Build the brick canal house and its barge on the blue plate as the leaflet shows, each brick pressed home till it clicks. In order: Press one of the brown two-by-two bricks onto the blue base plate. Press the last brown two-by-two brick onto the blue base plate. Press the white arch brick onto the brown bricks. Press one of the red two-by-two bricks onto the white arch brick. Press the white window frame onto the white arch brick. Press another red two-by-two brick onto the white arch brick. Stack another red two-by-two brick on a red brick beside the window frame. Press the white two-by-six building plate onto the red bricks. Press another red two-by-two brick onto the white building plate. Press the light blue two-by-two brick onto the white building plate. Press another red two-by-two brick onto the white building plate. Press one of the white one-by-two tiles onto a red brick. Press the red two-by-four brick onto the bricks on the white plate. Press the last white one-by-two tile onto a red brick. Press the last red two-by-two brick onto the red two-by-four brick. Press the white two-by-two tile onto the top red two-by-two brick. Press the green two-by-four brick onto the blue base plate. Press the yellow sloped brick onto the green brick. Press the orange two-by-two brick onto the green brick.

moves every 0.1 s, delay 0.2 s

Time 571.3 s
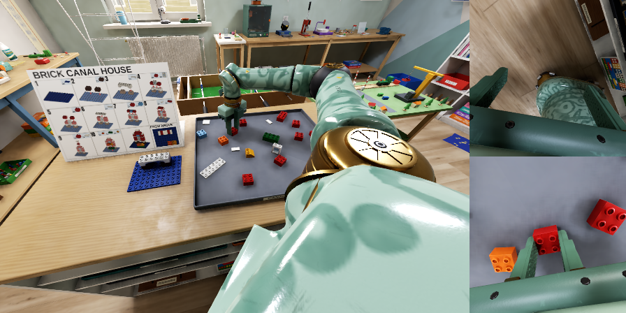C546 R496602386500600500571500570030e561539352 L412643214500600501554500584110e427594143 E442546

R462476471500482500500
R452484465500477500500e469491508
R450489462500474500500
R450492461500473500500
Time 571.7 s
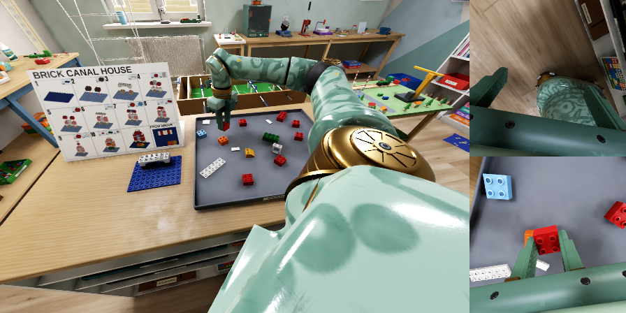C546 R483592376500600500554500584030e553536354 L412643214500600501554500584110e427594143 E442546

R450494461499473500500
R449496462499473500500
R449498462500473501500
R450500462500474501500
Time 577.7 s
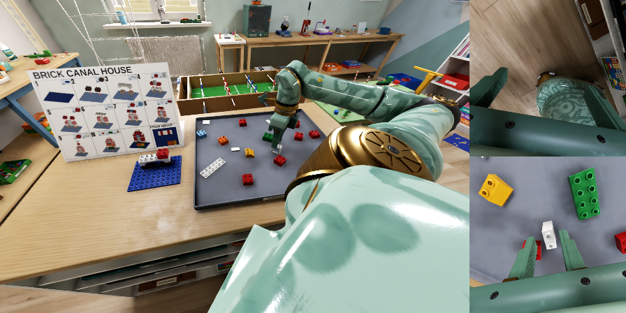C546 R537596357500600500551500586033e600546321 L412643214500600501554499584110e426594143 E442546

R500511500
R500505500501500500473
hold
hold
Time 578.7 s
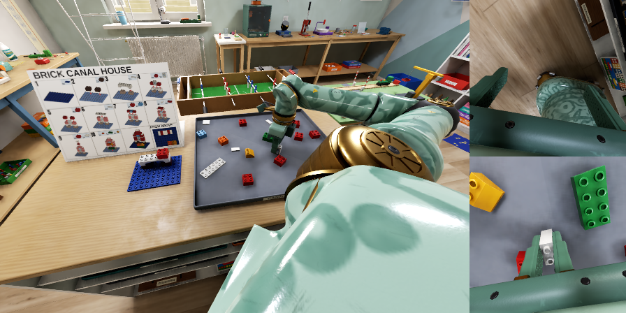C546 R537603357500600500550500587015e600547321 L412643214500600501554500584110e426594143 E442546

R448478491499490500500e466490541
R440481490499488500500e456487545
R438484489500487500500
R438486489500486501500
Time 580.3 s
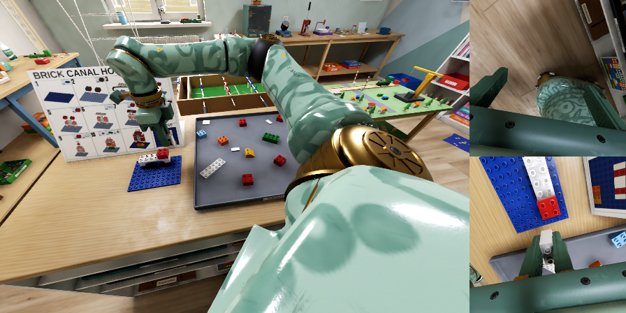C546 R440581339501600499484501599015e509526350 L411643215500600501554500584110e427594143 E442546

R488533499501499501500
R501529502
R504516502
R503506501
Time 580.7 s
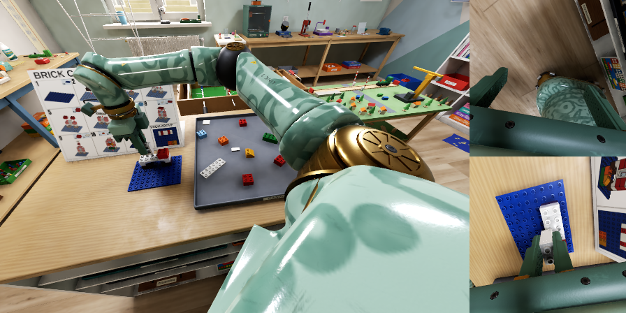C546 R428591337501600500480500598015e500531348 L411643214500600501554500584110e427594143 E442546

hold
hold
hold
R501501501
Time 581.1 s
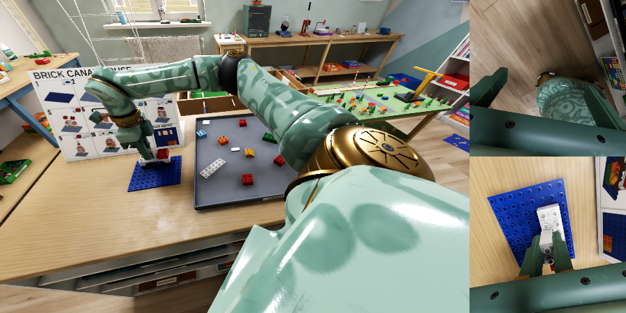C546 R429593338500600500480500598015e501532348 L411643215500600501554499584110e427594143 E442546

R502500502
R503501501
R503501501
hold
R501501501
R500503500
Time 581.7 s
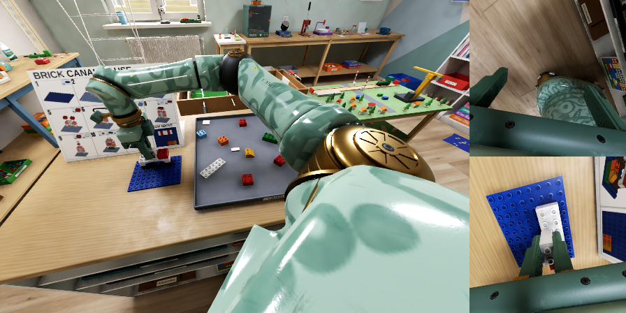C546 R429593338500600500480500598015e502532348 L411643215500600501554499584110e427594143 E442546

R500505500
R500506500
R500506500
hold
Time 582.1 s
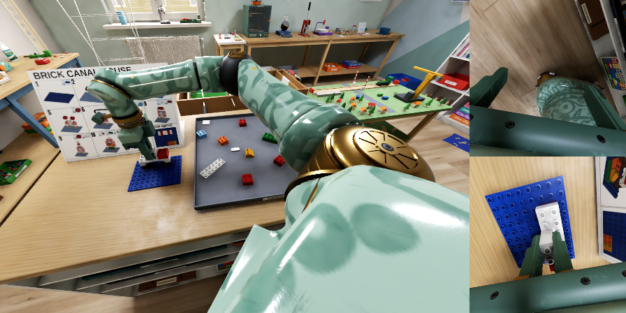C546 R429594338500600500480500598015e501532348 L411643215500600501554499584110e426594143 E442546

hold
R501504500
R501502500
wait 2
R500502499500500500513
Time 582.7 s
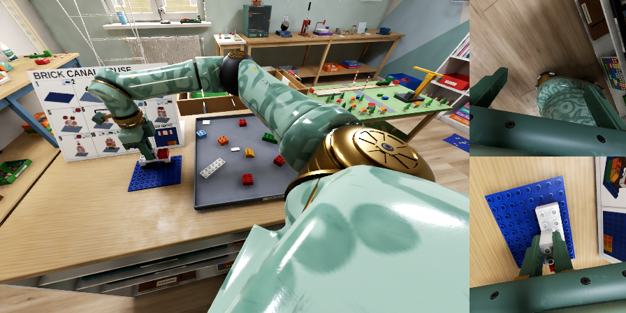C546 R430594338500600500480500598015e502532348 L411643215500600501554499584110e427594143 E442546

R500499499
R500483499
R500462499
R503448501
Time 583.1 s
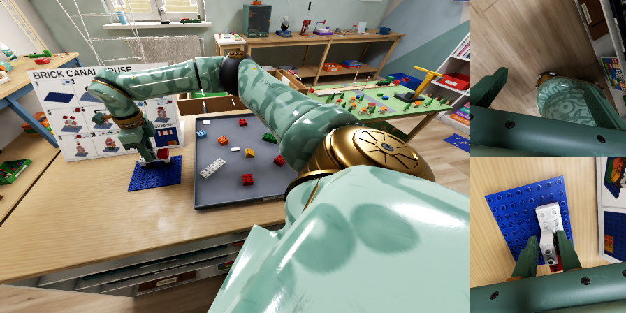C546 R430592338500600500480500598028e502531348 L412643214500600501554500584110e427594143 E442546

R508449505500501500522
R524470519499509500500
R540496532500518500500
R549511540500525500500
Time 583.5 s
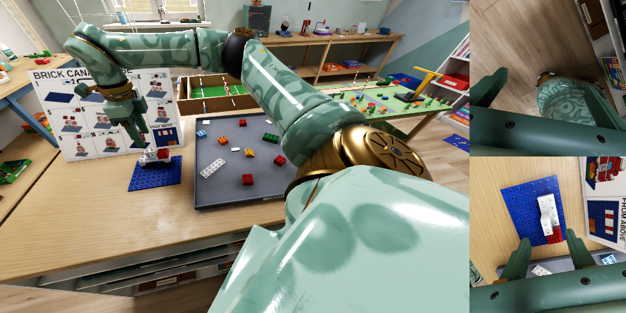C546 R434573342500600500485500599050e507522349 L412643215500600501554499584110e427594144 E442546

R549514540500529500500
R549515539500532499500
R549516539500533499500
R549516539500533499500
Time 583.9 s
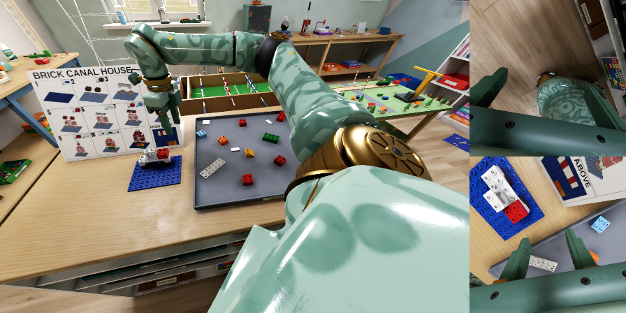C546 R451578356499600500519500598050e523525354 L411643214500600501554499584110e427594143 E442546

R549516539500532500500
R549516539500532500500
R549517539500532499500
R548517539500532499500
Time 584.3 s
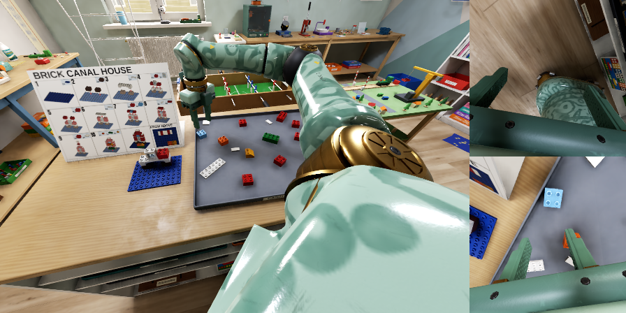C546 R474586375499600500567501574050e545532355 L411643214500600501554499584110e427594143 E442546

R548518539500532499500
R548518538500532500500
R547519537500529500500
R539518531501520500500
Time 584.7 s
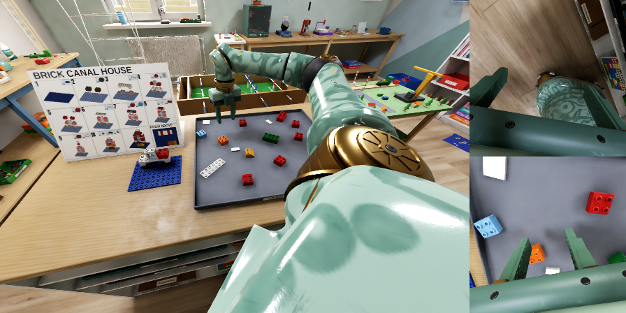C546 R495593392500600499594500535050e557536353 L411643214500600501554499584110e427594143 E442546

R530515524501511499500
R515508513
R505503504
R500500500501500500500
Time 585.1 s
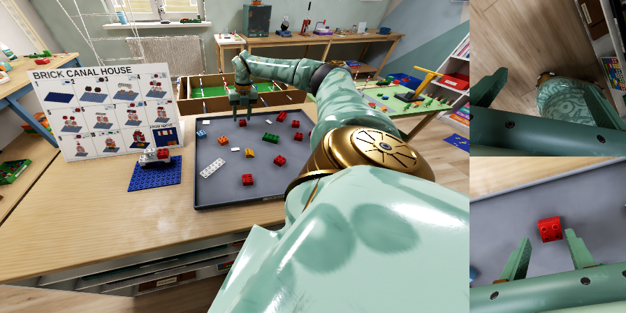C546 R508600402500600499599500515050e560538352 L411643214500600501554500584110e427594143 E442546

hold
hold
R500508501500500500500
R499515501
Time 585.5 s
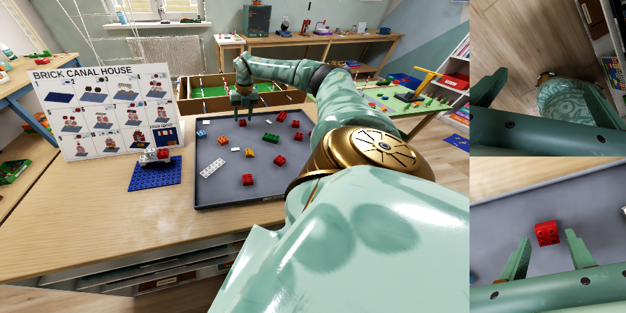C546 R508600403500600500599500515050e560538352 L411643214500600501554500584110e427594143 E442546

R499513500
R500506499500500500469
hold
R500500500
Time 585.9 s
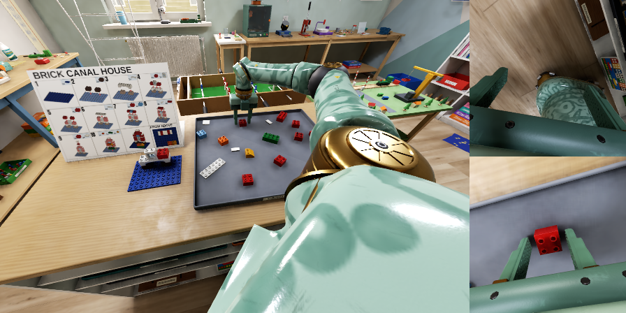C546 R507605403500600500599500515048e559539352 L411643214500600501554500584110e427594143 E442546

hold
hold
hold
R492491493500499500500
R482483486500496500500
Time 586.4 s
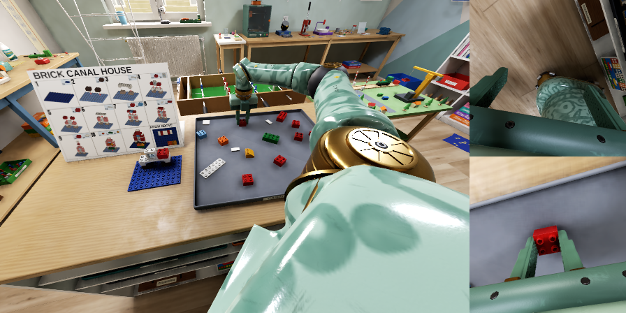C546 R507605403500600500599500515030e559539352 L411643214500600501554500584110e427594143 E442546

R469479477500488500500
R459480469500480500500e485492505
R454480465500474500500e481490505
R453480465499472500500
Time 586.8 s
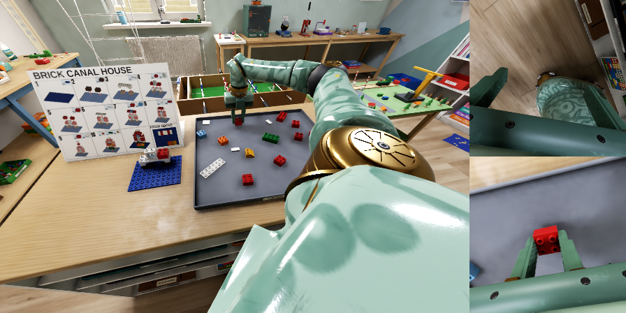C546 R498598396500600500596500527031e556537353 L411643214500600501554500584110e426594143 E442546

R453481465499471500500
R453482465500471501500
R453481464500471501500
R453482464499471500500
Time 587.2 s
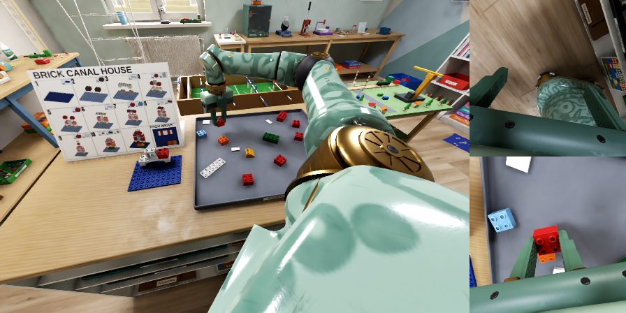C546 R478590381501600500578499563031e545533355 L412643214500600501554500584110e427594143 E442546

R453483464499471500500
R453483465500471501500
R453482465500471501500
R452483464500471500500
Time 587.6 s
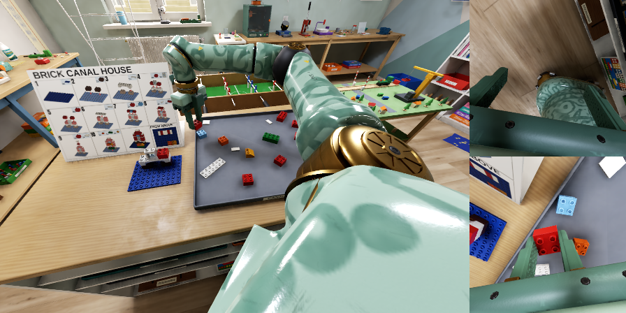C546 R458583366501600500544500590030e528528355 L412643214500600501554500584110e427594143 E442546

R452484465500471500500
R453484465500472501500
R453485465500476501500
R455492466500482501500
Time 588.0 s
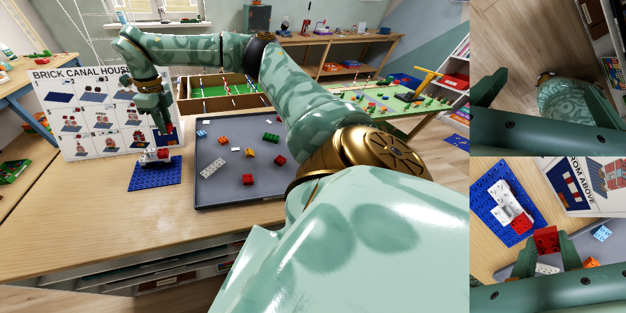C546 R438576351501600500502500600030e508523350 L412643214500600501554500584110e427594143 E442546

R469515477500489501500
R485539489
R496548498
R500543500
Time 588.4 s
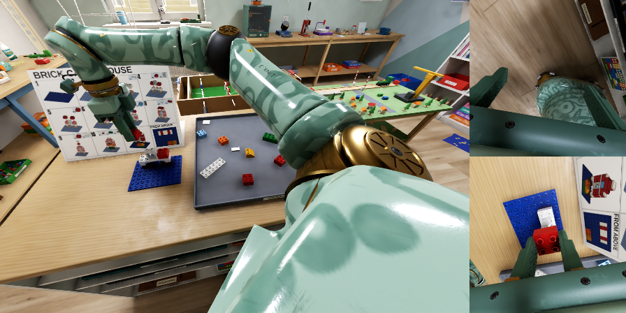C546 R422578339501600500479500598030e495525344 L412643215500600501554499584110e427594144 E442546

R503529501
R504516501
R503506501
hold
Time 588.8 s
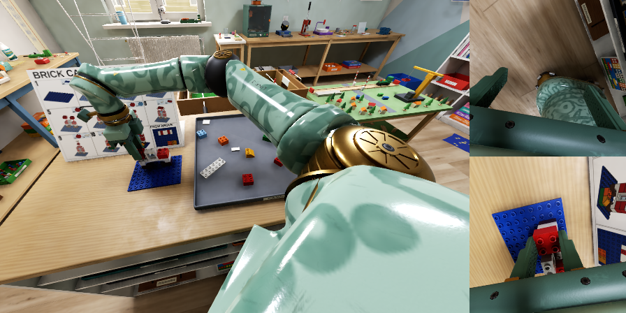C546 R422594338500600500480500598030e495533345 L412643214500600501554499584110e427594143 E442546

hold
R502501501
R503500501
R504501501
R504501501
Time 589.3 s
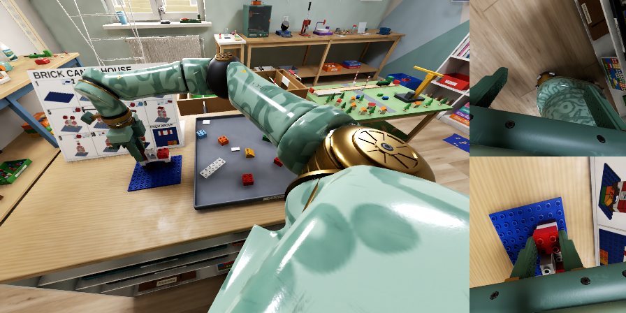C546 R422594339500600500480500598030e495533345 L412643214500600501554499584110e427594143 E442546

hold
R501501501
R500504501
R500506500
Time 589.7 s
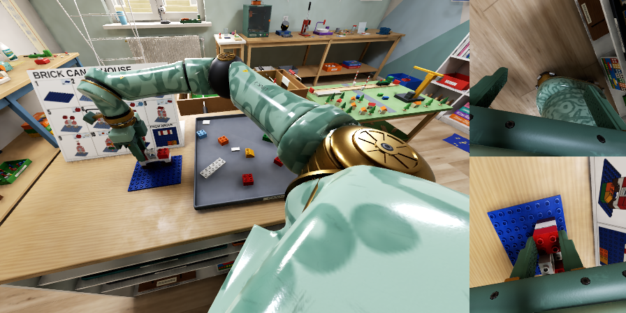C546 R423594339500600500480500598030e496533345 L412643214500600501554499584110e427594143 E442546

R500508500501500500500
R501510500
hold
hold
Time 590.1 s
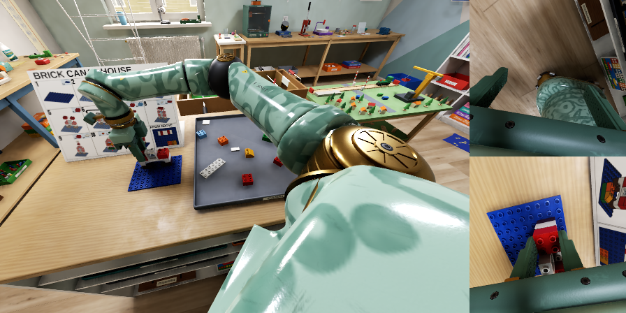C546 R423595339500600500480500598030e495533345 L411643215500600501554499584110e426594143 E442546

R501505500
R501502500
hold
hold
R500502500500500499513
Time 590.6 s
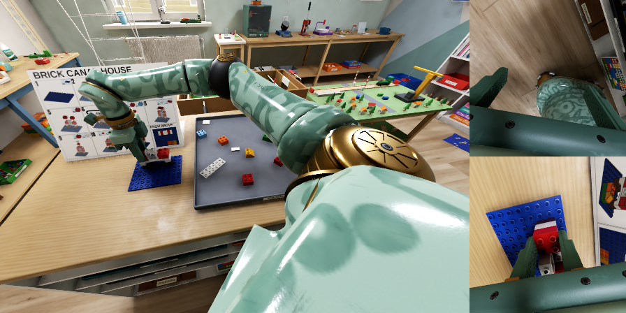C546 R423595339500600500480500598030e496533345 L412643214500600501554499584110e427594143 E442546

R500499500
R500483500
R501463499
R506448499500501501500
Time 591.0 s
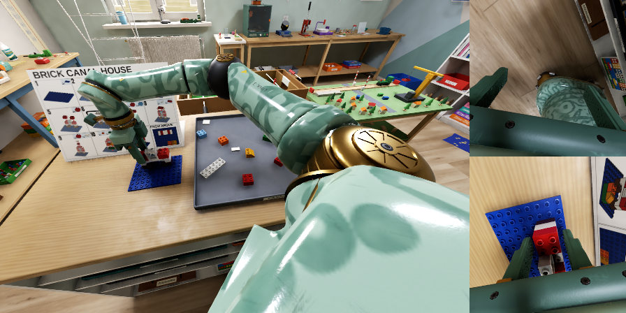C546 R423593339501600500480500598043e496532345 L412643214500600501554500584110e427594143 E442546

R514446500500502501506
R534461504500506500500
R553482506500510499500
R565497507499514499500
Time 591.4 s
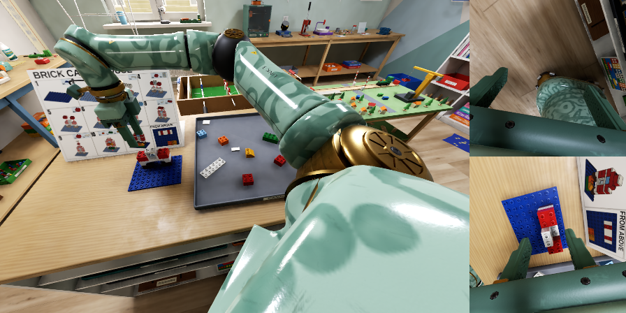C546 R427574339499600501482499598049e499523345 L412643214500600501554499584110e427594143 E442546

R566505506499516499500
R566509505499517499500
R565512504500517499500
R566514503500518499500
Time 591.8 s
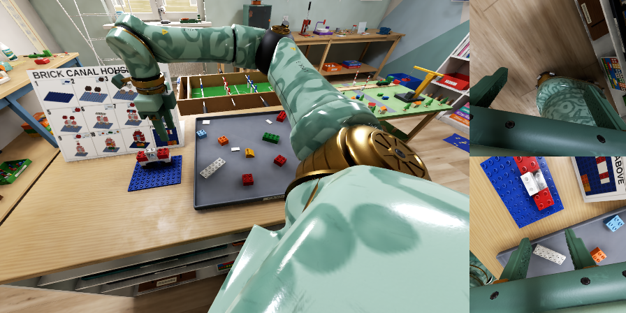C546 R456574342500600500505500600049e529524355 L412643214500600501554499584110e427594143 E442546

R566515503499518499500
R564516502499517499500
R564518502500517499500
R565519501500517499500
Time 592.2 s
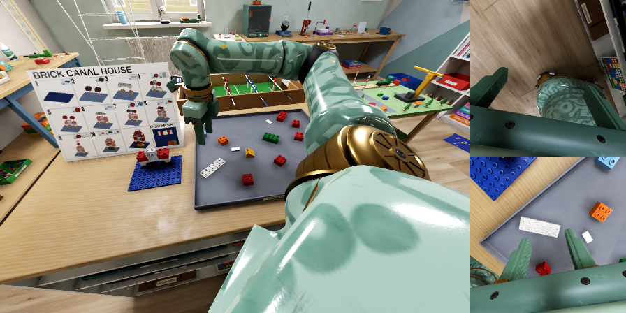C546 R483579344499600500530500595049e556532353 L412643214500600501554499584110e427594143 E442546

R564519500499517499500
R564519499499517499500e560526461
R563520499500517499500e556526455
R563521498500516499500e552525448
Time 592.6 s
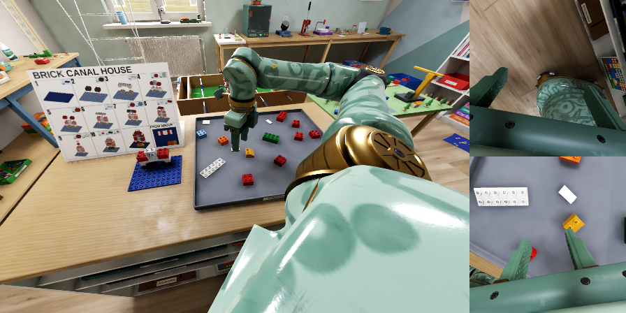C546 R510587344499600500552500585049e582542340 L412643214500600501554499584110e426594143 E442546

R561522498500515499500
R552521497500511499500
R540518498500506499500
R522510499
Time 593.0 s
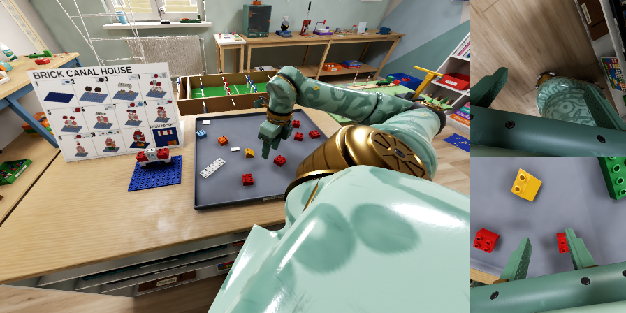C546 R534596344499600500569500573049e601550318 L411643214500600501553499584110e426594143 E442546

hold
R502500500
hold
R501501500
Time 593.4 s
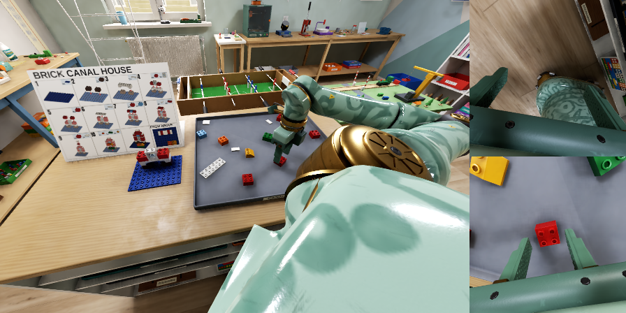C546 R540599344500600500570500572049e605550312 L412643214500600501554499584110e426594143 E442546

R500509500
R499516500e500506499
R500513499e498508499
R500506499500500500470e500504499
hold
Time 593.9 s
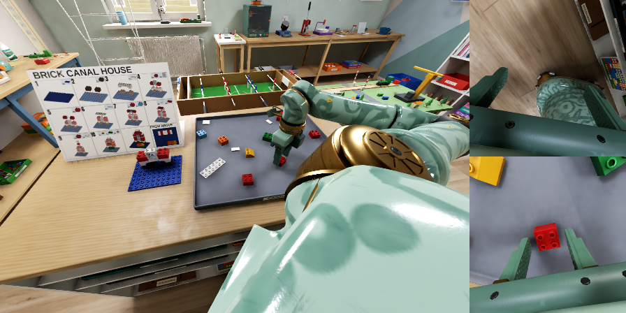C546 R540603344500600500570500572049e605552311 L411643214500600501554500584110e426594143 E442546

hold
hold
hold
hold
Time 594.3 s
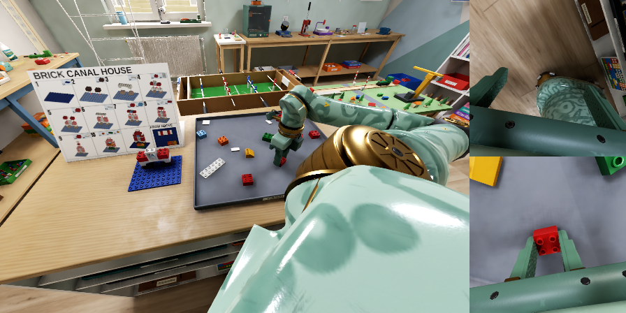C546 R539604344500600500570500572030e605552311 L411643214500600501554500584110e427594143 E442546

R490492501500499500500
R477484502500497500500
R461481504500492500500
R449482504500487500500e463491552
R442483504500483500500
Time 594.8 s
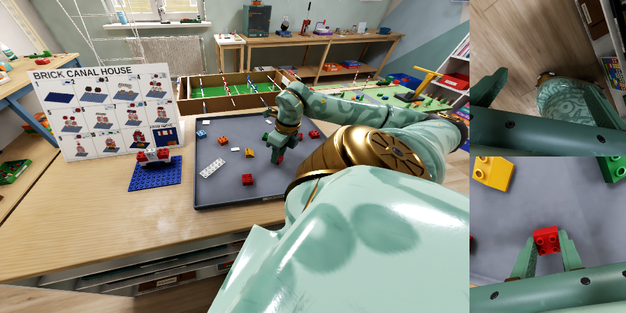C546 R533600344500600500568499574030e599550322 L411643215500600501554500584110e427594143 E442546

R440484503500481500500
R441485501500481501500
R441486500500481501500
R441486501500481501500
